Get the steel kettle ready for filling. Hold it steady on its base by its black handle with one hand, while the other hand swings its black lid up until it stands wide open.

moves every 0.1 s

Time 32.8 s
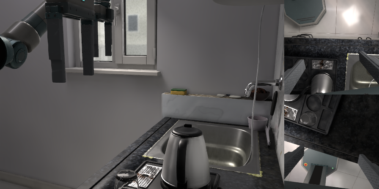C510 R465515398500600500479500402128e419448325 L464507502500600500521500598128e418433574

R498499499500500500495 L498499499500500500494
R499501500500500499500 L499500499498498500500
R501503500500499498495 L501501500495496499490
R505508502501498496500 L503502500491492499500
R509512503502497494495 L505503500486488499494
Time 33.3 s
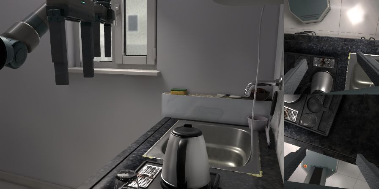C510 R466517398503600500480501402113e420449325 L465508502500600493515507599110e417436576

R511516505502497492500 L507503500483485499500
R512518505502497490495 L508503500482484499494
R512519505502497490500 L509503499481483499500
R513519504502496490495 L510502499481483499494
R513518504502496490500 L511501498481484499500
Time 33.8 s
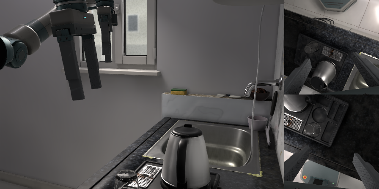C510 R472525400516599504485506401103e421453323 L469509502506594468492533594098e412450589

R513518504502496490495e503510496 L511500499481484499494
R512519504502497490500e503510496 L512499499481484500500
R513518504502497490495e503511496 L512498500480485500494
R513518505503496490500e503513495 L513498500480485500500
R513518505503496491496 L514497500480485500494
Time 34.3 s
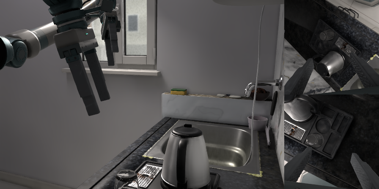C510 R478533402529595508492511401089e422457321 L475509503516582445472558577080e408470600

R512518505502496491500 L515497500480485501500
R513518504502497490495 L516497500480485502494
R513518504502497490500 L516497500480485502500
R513518505502496490495 L516497501480485502494
R512517505502496490500 L517496501480486502500
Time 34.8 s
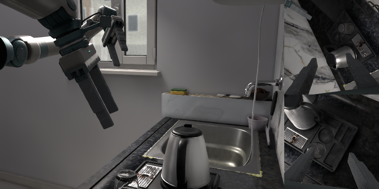C510 R484541405541590512499514401079e424464319 L482508503528564428456575549068e405492606

R512517505502496490495 L518496501479486502494
R513517505503496490500 L519497501479486503500
R513518505503496490495 L520497501479486504494
R513517505502497490500 L521498500479486504500
R513517505502497490495 L521498500479487504494
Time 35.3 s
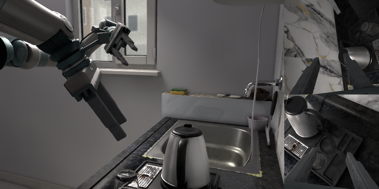C510 R490548407553583517506517402064e426472317 L491508504541542419446583515050e403513606

R512517506502496490500 L521500499479487505500e493527498
R512517505502496490495 L522500499479487505494e495522497
R512516505502496490500 L523501498479487506500
R513516505502497491495 L523502497479488506494
R513516505502497490500 L524504496479488507500
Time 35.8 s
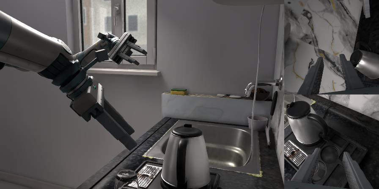C510 R496556410562575522514518403054e428483316 L501509503554521418439577480038e401524605

R514516506503497490495 L524506495479488507494
R513516506503496490500 L525508492479489508500
R513516505502496490495e503529500 L525509489480489509494
R510513504502497492500 L521508490483491508500
R506509503501498494500 L513506493489494505500
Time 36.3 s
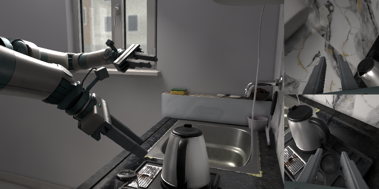C510 R502562412570565528521519404044e429494315 L512513500564506423436559451026e403518605

R503504502 L506503496493496503500
R501502501500499498500 L503502498496497502500
R501502501501499498500 L501501497497498502500
R501502500 L500500496497499502500e506492499
R501502499501500498500 L501500496497499502500e507496499
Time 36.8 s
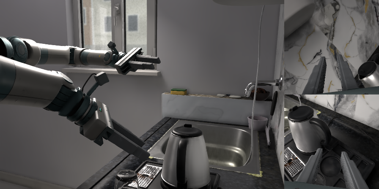C510 R503564413572563529523519404044e430498315 L514514498567503425436554445026e406509606

R501501500 L503502497497498502500e507497499
R501502500500499498500 L504503499497498502500
R501502501500499498500 L504503499497497502500
R501502500 L504504499497497502500
R501502500501499498500 L503503498497498502500
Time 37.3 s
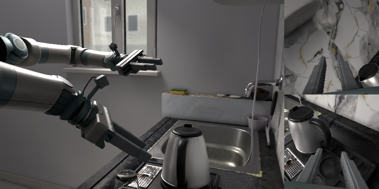C510 R504565413573561530524518405044e430500315 L516515498569501427437549441026e408508605

R503503501501499497500 L505505495495497503500
R506507503501498495500 L511510489491495506500
R509510504501498493500 L517514483487493509500
R510512505502497493500 L520519478485492511500
R510512506502497492500e493550499 L520522476486492511500
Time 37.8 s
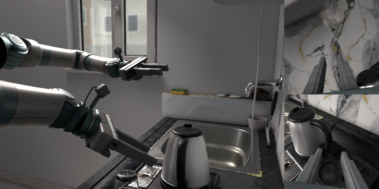C510 R507569415577555533528518406044e429507315 L523520492574498433437532429026e415514602

R510511507502497492500e484574497 L517523474487492511500e534525480
R508510505502497493500e475593499 L514523473489492511500e533523479
R508509503502498493500e469598506 L512522472490492511500
R509509502502498493500e465600514 L511525470490492512500
R510510503502498492500e462598524 L510528466491491513500
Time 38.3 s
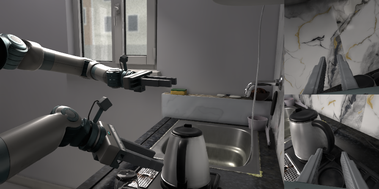C510 R511573418580547538534517408044e420541316 L529531480582500443443510419026e428525593

R511511503501498492500e461593532 L510533462491490514500
R512512504502498491500e461585539 L507539458494488514500
R512513504502498490500e464574542 L505544456496485514500
R512512505502498490500e469559539 L501541463501483512500
R511511504502498491500e476543533 L499534474505482509500
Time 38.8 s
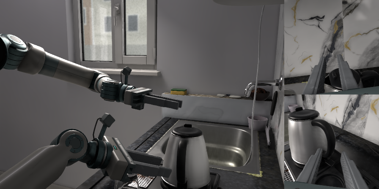C510 R517579420583536542539515409044e406574330 L532547464590513459460495409026e445539575

R509508503502498493500e485527523 L498522488506485504500
R506505503501499495500 L497512497505489502500
L498505501503494500500
L498500501502497500500
hold
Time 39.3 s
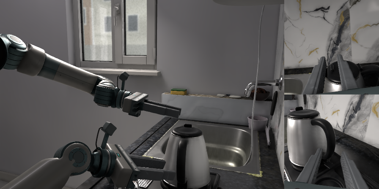C510 R519581421584531544542514410044e401581336 L532552463594518472471500404026e451545565

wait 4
R498498500
L498498499
R498498499
hold
hold
hold
R505504504500499499500 L503502499
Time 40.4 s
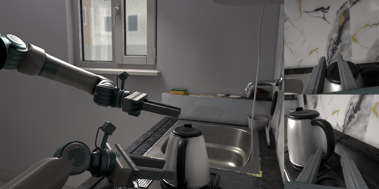C510 R519580421584531544542514410044e401581336 L532552462594518472471500404026e451545564

R513509509500498499500 L507505499
R521513514500497500500 L512510498
R526514517500496500500 L516513497
R525513516 L516514496
R521510513499497500500 L514514496
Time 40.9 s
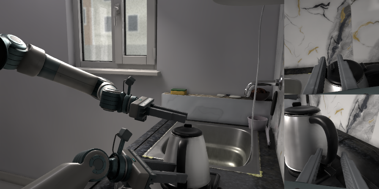C510 R529586427583531547546514412044e408580341 L538557461594518472471500404026e452547562

R513506509 L510511497
R507502504500499500460 L507509497
R502501502500500500460 L505505498
R500500501500500500460 L502503498
R499499500500500500490
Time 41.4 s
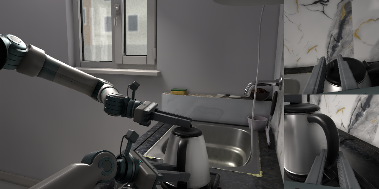C510 R532587429582531548547513412025e411578343 L541560461594518472471500404026e452549561

R499499500500500500490
R499499500500500500490
L499499500500500500474
hold
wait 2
R499500499498500500500 L499497500
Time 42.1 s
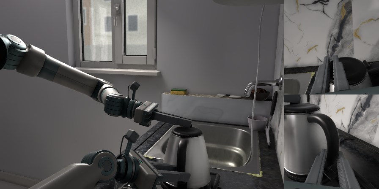C510 R532587429582531548546513412025e411578343 L541560461594518472472500404008e452549561

R498501497495500501500 L499495501
R497504495492500502500 L500493502
R497507492488499503500 L500490504
R496509491488499502500 L500489504
R496510491489499501500
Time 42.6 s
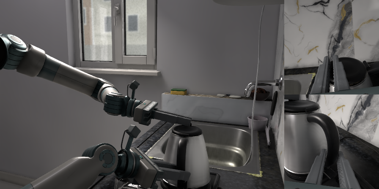C510 R531587429581536546545510412025e413576342 L541559461594517472472501404008e452548561

hold
L502494504
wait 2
R498508493494498500500 L501491502505499499500
R498506495497498499500 L500488499511499497500
R499504497500499498500 L500486497517500495500
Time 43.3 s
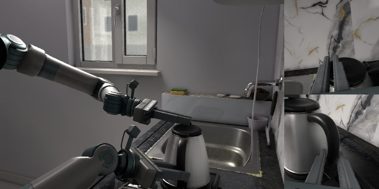C510 R531587429581536546546510412025e413576342 L540558460595518473472507404008e453547560

R499501499502499497500 L499486495520500494500
R499499500503499497500 L498486494521500493500
R499499501503499497500 L497487493522500493500
R500499501 L497487492522500493500
L497487491523500492500
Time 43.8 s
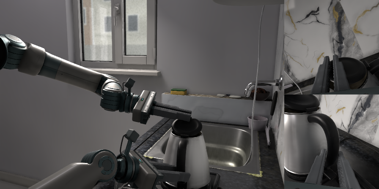C510 R531587429582532548547513413025e412577342 L540553458596517478473538411008e459542555

L496487490523500492500
L496488489523500492500
L496489488523500493500
L496489487522500493500
L495490486522500493500
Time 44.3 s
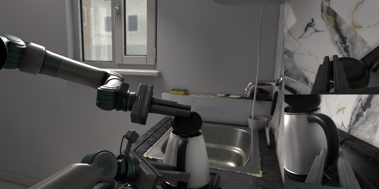C510 R531587429582531549547513413025e412577342 L539548453598514484479567429008e465537549

L495491486522500493500
L495492485522500493500
R499499500 L495493485522500493500
L494494484522500493500
L494495484522500493500
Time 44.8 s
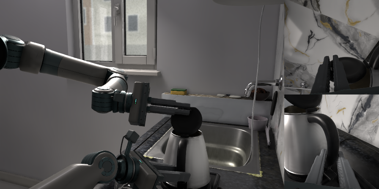C510 R531587429582531549547513413025e411578342 L537545447599509487487588455008e470533540

L494496484522500493500e512487478
L494497483522500493500e514479477
L494498483522500493500e515473475
L494499484520500494500e514472474
L495500488516500495500e511475478
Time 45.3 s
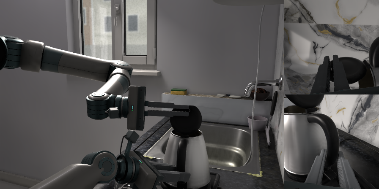C510 R531587429582531549547513413025e411578342 L535545441599503489496599487008e476524530

L496500491511500497500e508480483
hold
L498499498502500499500
hold
hold
hold
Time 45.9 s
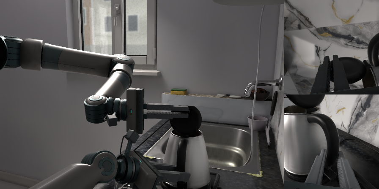C510 R531587429582531549547514413025e411578342 L534545439599501489499600497008e478519526

L499499499499500500524
hold
hold
hold
R499499500500500499519 L499498501500500500528
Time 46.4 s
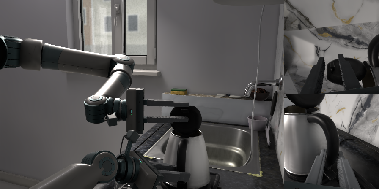C510 R531587429582531549547514413025e411578342 L535545438599501489499600496047e478519526

hold
hold
L498499500
R497498499 L495499498500500500520
R493496497 L490499496
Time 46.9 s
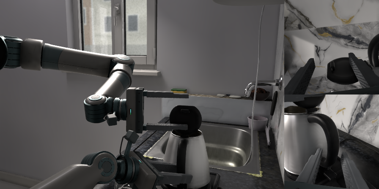C510 R531587429582530549547513413044e411578342 L534545438599501489499600496080e478519526

R484493492 L480498493
R474487486 L467495491
R466483480500500500506 L458490489
R463478478 L453484490
R462475478500500500530 L457476492
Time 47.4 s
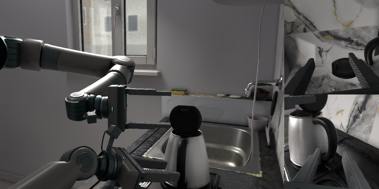C510 R520581422582531549547513413064e404578334 L520541434599501489498600496080e479521521

R462473478 L463468495e506479480
R466474481e481494475 L474465498e506468484
R473478485 L484470500500500499500e505470490
R482485491 L492479500e503480496
Le501492499
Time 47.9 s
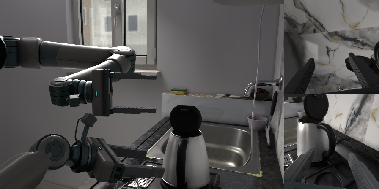C510 R508573415582531549547513413080e397576325 L511530433599501489499600497080e481511515

hold
hold
L499499501
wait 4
L499499502
R499499502
hold
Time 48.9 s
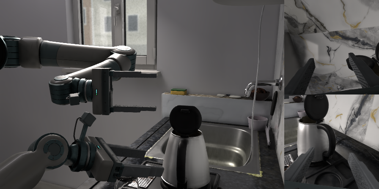C510 R508572415582531549547513413080e396576324 L511529434599501489499600497080e481510515

hold
hold
R499499500
hold
hold
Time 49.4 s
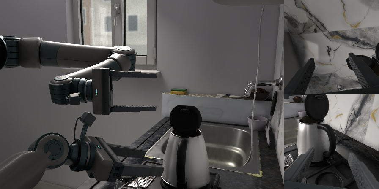C510 R508572415582531549547513413080e396576324 L511529434599501489499600497080e481510515

hold
hold
hold
hold
hold
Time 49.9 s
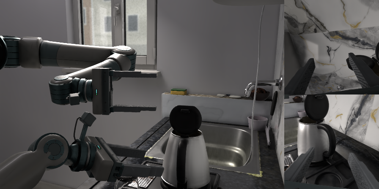C510 R508572415582531549547513413080e396576324 L511529434599501489499600497080e481510515

done
